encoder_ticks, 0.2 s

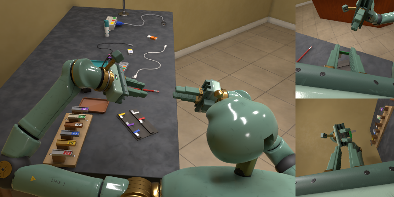R joints 91 7 -43 105 -92 45 38, 530 145 189, -12 98 18, 26 20 -94, 18. L joints 4 96 65 117 -63 74 -63, 515 259 198, 43 -78 -46, -90 -31 -32, 24. Torso joints 32. Camera -227 207 685, 82 3 -57, 7 -100 4
3082,2123,1556,3240,996,2564,2482,18,2097,3135,2785,3382,1335,2894,1335,24,32

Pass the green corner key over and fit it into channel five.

3061,2173,1589,3273,1036,2595,2450,18,2106,3173,2769,3343,1272,3008,1282,16,32
